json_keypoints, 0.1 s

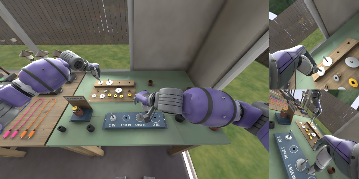R 394 -34 115, 4 2 -100, 85 53 4, 71, tips 15 3 124, 24 89 126, 6 89 125, -10 40 66. L 631 251 125, 5 0 -100, -99 14 -5, 0, tips 15 -37 124, 16 -56 125, 7 -44 65, -10 -42 58. Base. Head 0 48. Camera 150 0 529, 67 0 -74, 0 -100 0
{"right": {"points": [389.0, -37.1, 235.3, 354.9, -58.4, 113.4, 432.1, -10.5, 117.4], "thumb": [15.1, 2.9, 124.4], "index": [23.6, 88.7, 125.5], "middle": [6.0, 88.8, 125.1], "ring": [-9.8, 40.0, 66.2]}, "left": {"points": [625.0, 250.9, 244.4, 621.4, 252.2, 124.1, 641.2, 249.3, 125.1], "thumb": [15.0, -37.4, 123.7], "index": [16.3, -55.8, 124.9], "middle": [6.8, -43.9, 65.0], "ring": [-9.9, -41.5, 58.0]}, "base": [0.0, 0.0, 0.000], "head": [-0.001, 0.837]}

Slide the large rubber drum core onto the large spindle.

{"right": {"points": [416.7, -43.6, 231.0, 389.5, -62.7, 109.6, 451.8, -19.7, 112.5], "thumb": [15.1, 11.2, 124.4], "index": [23.6, 82.3, 125.6], "middle": [6.0, 84.2, 125.0], "ring": [-9.9, 40.0, 66.3]}, "left": {"points": [584.1, 218.3, 247.6, 580.1, 220.2, 127.3, 599.3, 214.4, 128.2], "thumb": [15.3, -43.0, 121.9], "index": [17.1, -51.0, 123.5], "middle": [6.7, -43.8, 64.8], "ring": [-9.9, -41.0, 58.1]}, "base": [-0.2, 0.2, 0.000]}
